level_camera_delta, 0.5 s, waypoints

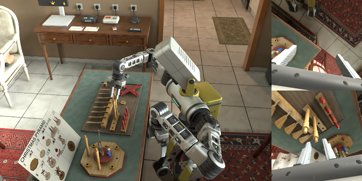R -159 1078 1379, -19 94 -29, 84 0 -55, 32. L 85 946 843, 0 100 0, 32 0 -95, 110. Base. Camera 2097, -1 60 80, 100 2 0

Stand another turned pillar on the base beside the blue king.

R495547494501501499500 L500500500 B500500500
